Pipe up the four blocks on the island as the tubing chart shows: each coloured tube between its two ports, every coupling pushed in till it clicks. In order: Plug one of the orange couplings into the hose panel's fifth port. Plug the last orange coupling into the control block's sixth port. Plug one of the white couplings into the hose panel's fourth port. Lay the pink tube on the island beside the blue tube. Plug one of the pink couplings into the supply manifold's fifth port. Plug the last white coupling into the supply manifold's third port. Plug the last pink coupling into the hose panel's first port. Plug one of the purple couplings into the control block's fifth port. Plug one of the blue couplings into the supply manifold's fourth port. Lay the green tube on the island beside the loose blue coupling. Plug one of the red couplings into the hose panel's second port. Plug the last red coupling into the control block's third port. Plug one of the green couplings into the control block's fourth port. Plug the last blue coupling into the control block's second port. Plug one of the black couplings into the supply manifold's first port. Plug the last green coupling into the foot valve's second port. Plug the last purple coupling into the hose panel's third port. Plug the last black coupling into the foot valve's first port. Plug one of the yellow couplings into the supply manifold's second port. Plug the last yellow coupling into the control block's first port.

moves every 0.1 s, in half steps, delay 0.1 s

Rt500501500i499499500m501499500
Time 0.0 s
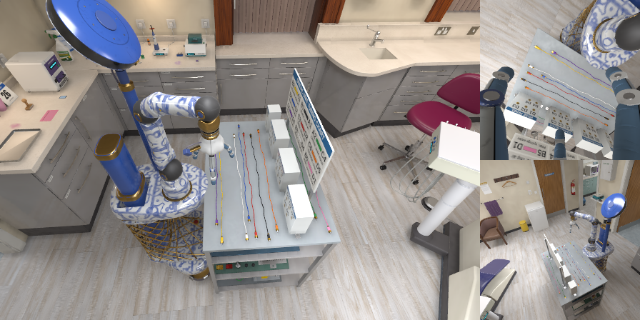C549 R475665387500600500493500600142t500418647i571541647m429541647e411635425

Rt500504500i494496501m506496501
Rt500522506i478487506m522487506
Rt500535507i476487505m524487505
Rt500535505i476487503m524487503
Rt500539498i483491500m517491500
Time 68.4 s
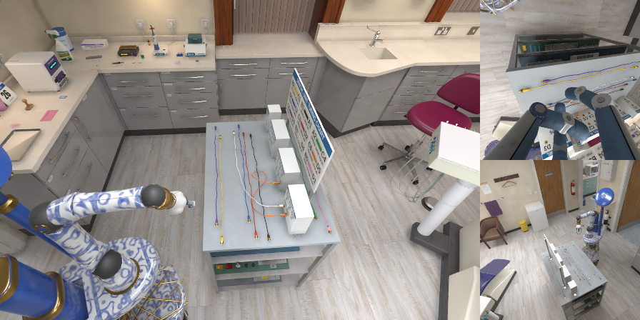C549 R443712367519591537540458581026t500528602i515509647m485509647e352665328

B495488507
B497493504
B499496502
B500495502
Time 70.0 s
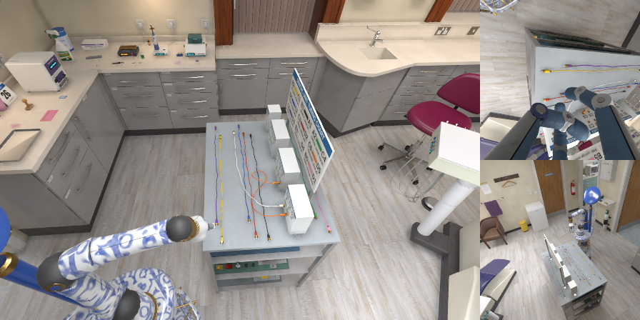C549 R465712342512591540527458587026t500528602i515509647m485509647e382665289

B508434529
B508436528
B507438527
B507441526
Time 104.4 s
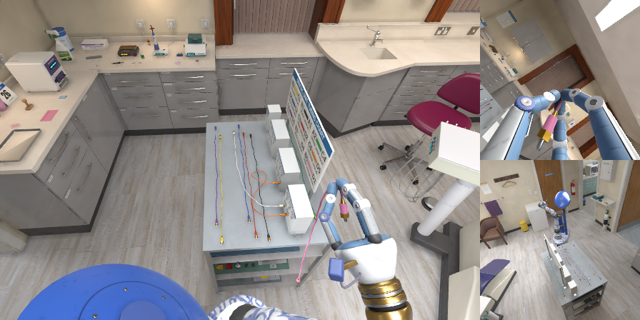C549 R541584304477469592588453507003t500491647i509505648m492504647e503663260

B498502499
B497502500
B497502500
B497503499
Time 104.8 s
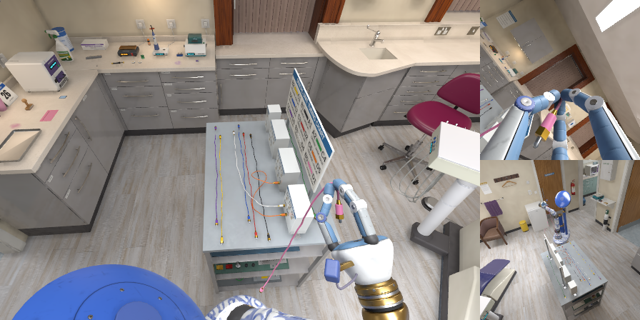C549 R540584304477469592588453506003t500491647i509505648m492504647e502663260

B497503499
B497503500
B497503500
B496503499
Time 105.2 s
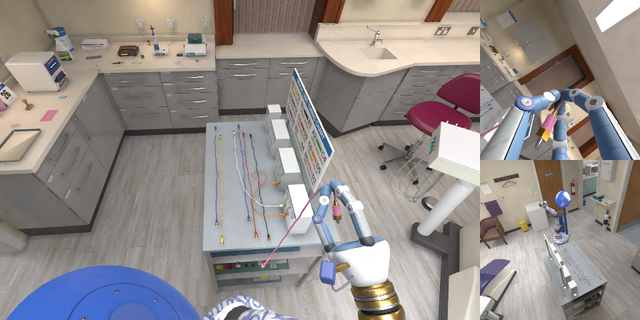C549 R538584303477469592588453506003t500491647i509505648m492504647e500663259

B496503499
B496503500
B496504500
B496504499
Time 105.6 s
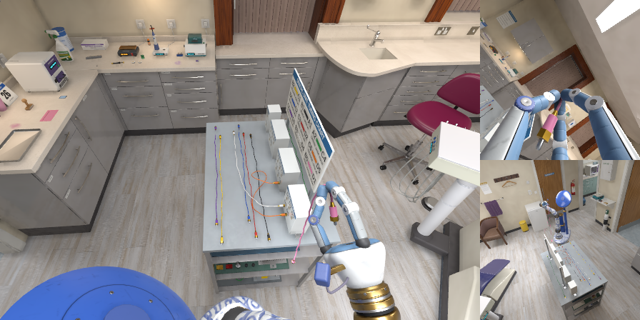C549 R536584303477469592588453506003t500491647i509505648m492504647e498663259

B496504499
B496503500
B496503500
B496504499
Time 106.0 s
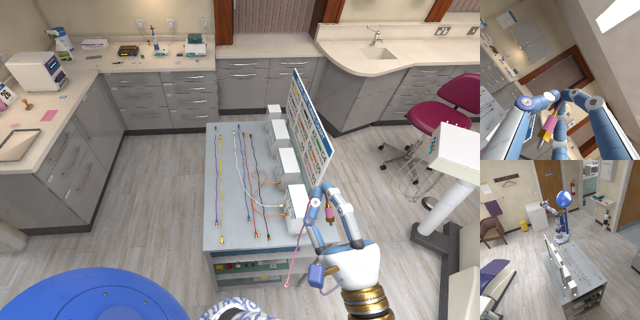C549 R534584302477469592588452506003t500491647i509505648m492504647e496663258

B496504499
B496504499
B496503499
B496503500
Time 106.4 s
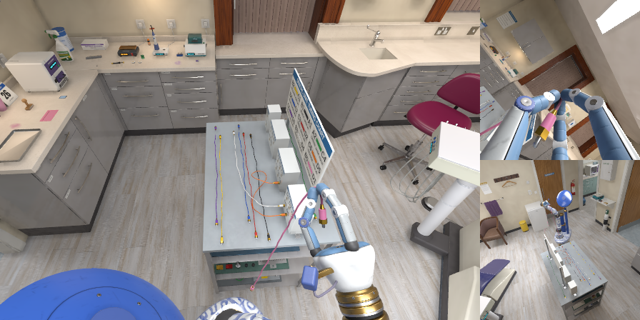C549 R532584301477469592588453506003t500491647i509505648m492504647e493663258

B497503500
B497503499
B497503499
B497503500
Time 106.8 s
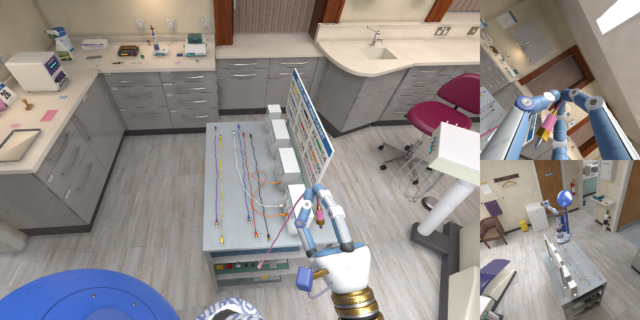C549 R530584301477469593588453506003t500491647i509505648m492504647e492663257

B497503500
B497502500
B498502500
B498502499
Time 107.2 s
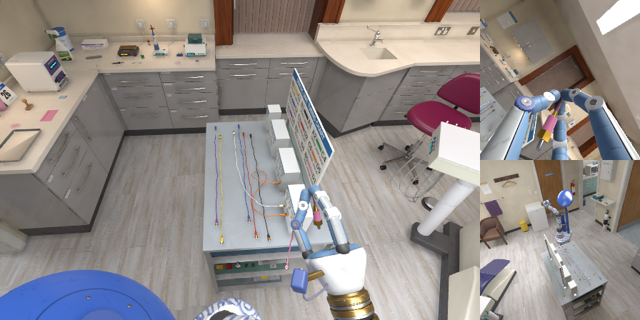C549 R528584301477469592588452506003t500491647i509505648m492504647e490663257

B498502499
hold
B499501500
hold
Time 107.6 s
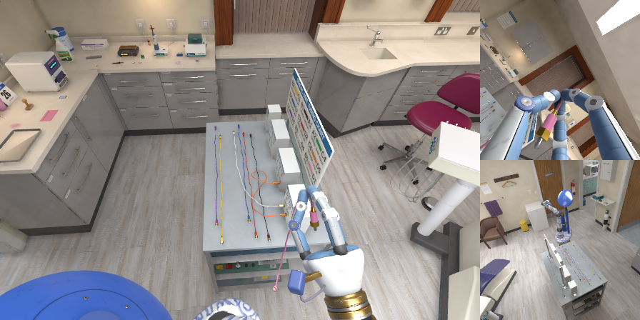C549 R528584300478469593588453505003t500491647i509505648m492504647e489663257

hold
hold
hold
B499501500
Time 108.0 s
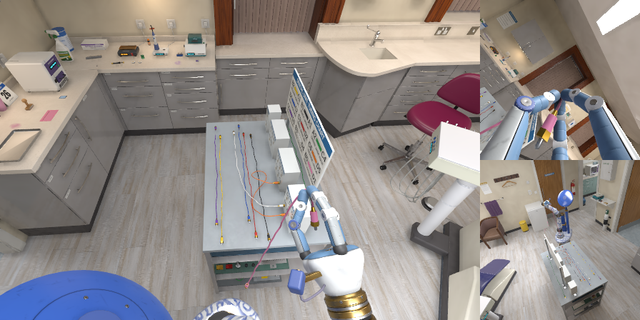C549 R527584300478469593588453505003t500491647i509505648m492504647e489663257

hold
B499501500
B499501500
B498501500
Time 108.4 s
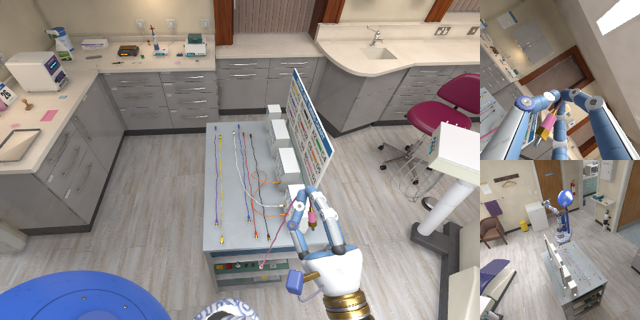C549 R527584300478469593588453505003t500491647i509505648m492504647e488663257

B498502500
B498502499
B497502499
B497502500
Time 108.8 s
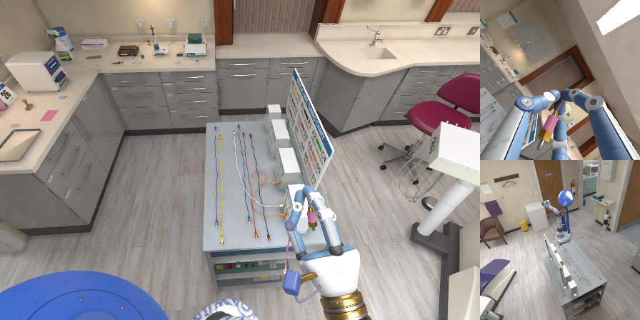C549 R526584300478469593588452505003t500491647i509505648m492504647e487663256

B497503500
B497503499
B496503499
B496503500
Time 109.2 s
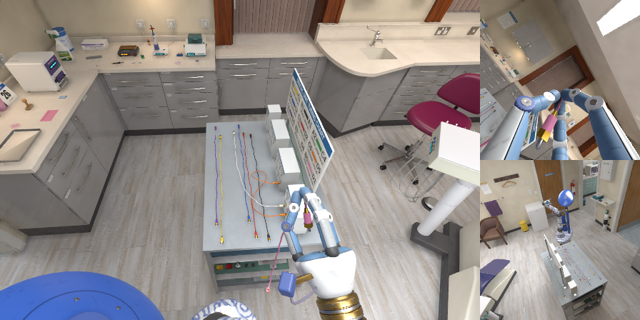C549 R524584299478469593588452505003t500491647i509505648m492504647e485663256

B496504500
B497504499
B496503499
B496503499
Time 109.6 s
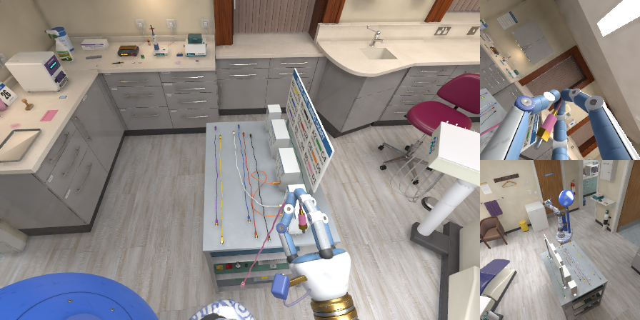C549 R522584299478469593588452505003t500491647i509505648m492504647e483663255

B496504500
B496504500
B496504499
B496504499
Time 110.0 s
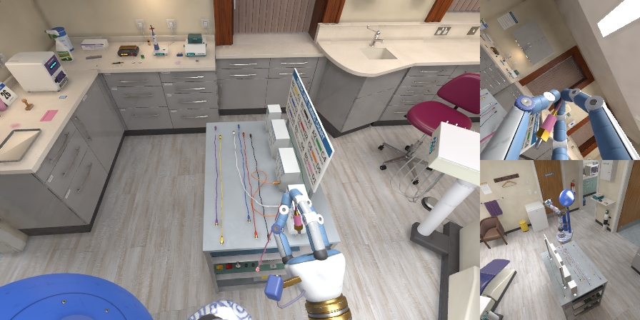C549 R520584298478469593588452505003t500491647i509505648m492504647e481663255

B496504499
B496503500
B496503500
B496503499
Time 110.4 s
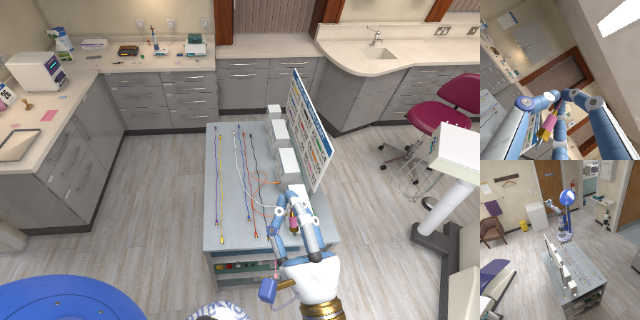C549 R517584298478469593588453505003t500491647i509505648m492504647e479663254

B496504499
B497503500
B497503500
B497503499
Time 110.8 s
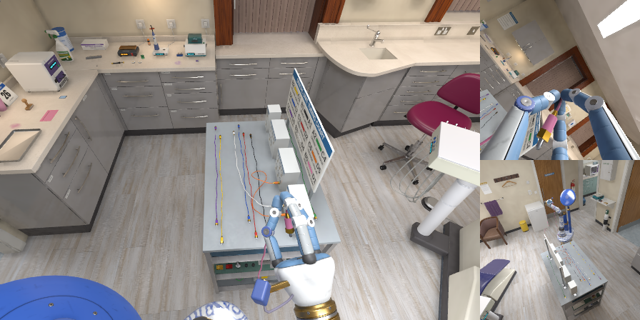C549 R515584297478469593588452505003t500491647i509505648m492504647e477663254

B497503499
B497502500
B497502500
B498502500
